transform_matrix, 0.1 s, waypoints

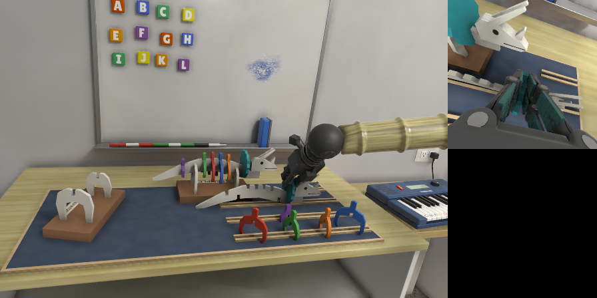R 836 -351 92, 62 -20 -76, -30 -95 0, 13. Base. Camera 186 316 485, 79 -51 -33, -52 -85 8
matrix: 0.720 -0.304 0.624 0.836 -0.228 -0.953 -0.200 -0.351 0.655 0.002 -0.755 0.092; gripper: 0.013
base: 0.000 0.000 0.000

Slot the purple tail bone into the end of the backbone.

matrix: 0.723 -0.293 0.626 0.836 -0.225 -0.956 -0.187 -0.351 0.653 -0.005 -0.757 0.099
